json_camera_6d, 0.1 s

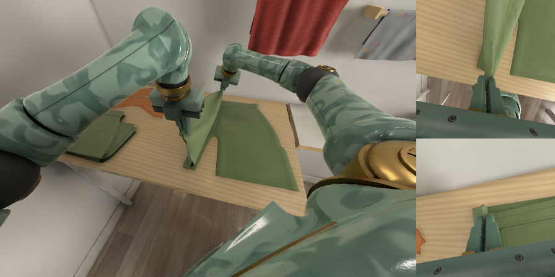R 78 -264 717, -9 20 98, 98 22 4, 4. L -66 -28 392, 2 58 81, 97 17 -15, 4. Base. Head -34 49. Camera 1269, 0 -66 -75
{"right": {"position": [0.078, -0.264, 0.717], "rotation": [0.204, -0.956, 0.209, 0.975, 0.217, 0.042], "gripper": 0.004}, "left": {"position": [-0.066, -0.028, 0.392], "rotation": [0.228, -0.794, 0.564, 0.973, 0.174, -0.148], "gripper": 0.004}, "base": [0.000, 0.000, 0.000], "head": [-0.601, 0.850]}

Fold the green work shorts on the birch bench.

{"right": {"position": [0.078, -0.264, 0.716], "rotation": [0.204, -0.957, 0.209, 0.975, 0.217, 0.043], "gripper": 0.000}, "left": {"position": [-0.066, -0.028, 0.392], "rotation": [0.228, -0.794, 0.564, 0.973, 0.175, -0.148], "gripper": 0.000}, "base": [-0.003, -0.002, 0.000], "head": [-0.600, 0.850]}
